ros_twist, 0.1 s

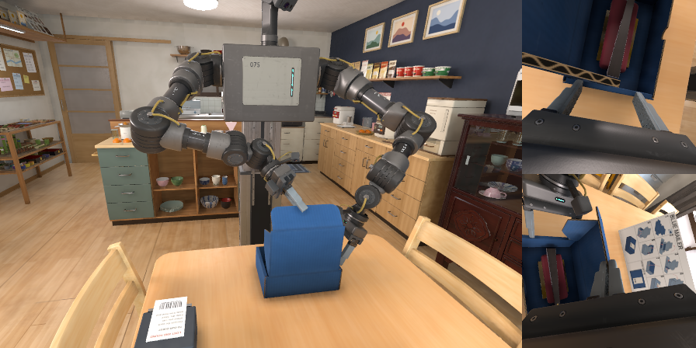R 493 30 973, 61 52 -60, 69 2 72, 2. L 459 158 795, 1 -44 -90, -100 -3 0, 84. Base. Camera 1139 -186 1290, -94 14 -31, 14 99 2

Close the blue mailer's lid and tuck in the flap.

right_twist: {linear: {x: -0.028, y: -0.005, z: -0.023}, angular: {x: 0.01, y: -0.59, z: 0.00}}
right_gripper: {position: 0.000}
left_twist: {linear: {x: 0.000, y: 0.000, z: 0.000}, angular: {x: 0.00, y: 0.00, z: 0.00}}
left_gripper: {position: 0.084}
cmd_vel: {linear: {x: 0.000, y: 0.000}, angular: {z: 0.00}}
